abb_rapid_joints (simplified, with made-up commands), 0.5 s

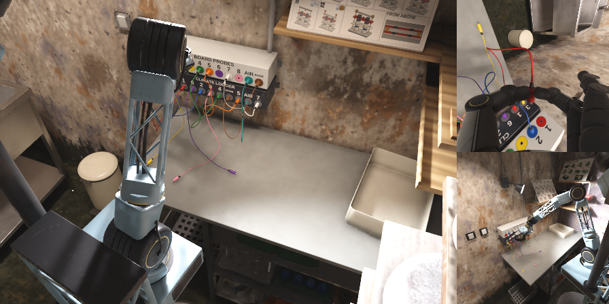R joints 1 21 30 112 49 30 -98, 628 416 363, 15 66 -73, 5 74 67, 5, tips 0 -17 156, 30 95 177, 0 11 159, -30 94 176. Torso joints 595. Base. Camera -249 -486 1239, 59 37 -72, 52 -85 -2
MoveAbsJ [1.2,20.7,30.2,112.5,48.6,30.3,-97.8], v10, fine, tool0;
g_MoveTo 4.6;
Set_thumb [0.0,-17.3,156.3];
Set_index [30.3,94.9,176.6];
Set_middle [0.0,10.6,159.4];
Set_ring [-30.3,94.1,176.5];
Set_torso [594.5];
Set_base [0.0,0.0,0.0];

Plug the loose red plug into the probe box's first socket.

MoveAbsJ [6.6,34.2,33.8,103.1,64.6,41.5,-124.1], v150, fine, tool0;
g_MoveTo 0.0;
Set_thumb [0.0,-1.0,146.9];
Set_index [30.3,94.8,176.7];
Set_middle [0.0,-16.4,140.7];
